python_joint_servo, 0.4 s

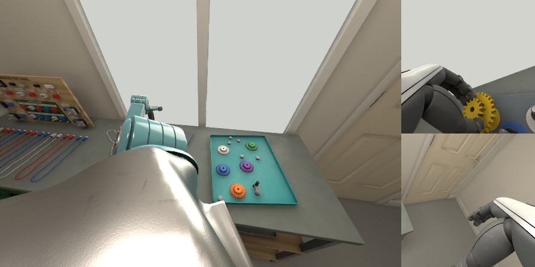R joints 120 26 -61 98 80 -114 66, 459 -111 506, 0 0 -100, 100 0 0, 96, tips 15 -12 123, 21 106 124, 4 106 125. L joints -25 37 84 73 27 -68 16, 22 820 71, 0 1 -100, -1 -100 -1, 31, tips 14 -23 124, 24 -68 125, 6 -70 125. Torso joints 313. Base. Head 71 42. Camera 93 79 576, 24 71 -66, 95 -32 0
right.servo_j([2.101, 0.454, -1.069, 1.702, 1.397, -1.985, 1.158])
right.gripper.move(0.096)
right.move_thumb(0.015, -0.012, 0.123)
right.move_index(0.021, 0.106, 0.124)
right.move_middle(0.004, 0.106, 0.125)
left.servo_j([-0.444, 0.644, 1.466, 1.283, 0.470, -1.183, 0.281])
left.gripper.move(0.031)
left.move_thumb(0.014, -0.023, 0.124)
left.move_index(0.024, -0.068, 0.125)
left.move_middle(0.006, -0.070, 0.125)
torso.move(0.313)
base.move(0.000, 0.000, 0.000)
head.move(1.243, 0.727)

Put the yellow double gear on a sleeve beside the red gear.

left.servo_j([-0.431, 0.637, 1.451, 1.264, 0.463, -1.156, 0.280])
left.gripper.move(0.016)
left.move_thumb(0.015, -0.038, 0.120)
left.move_index(0.023, -0.061, 0.124)
left.move_middle(0.006, -0.062, 0.123)
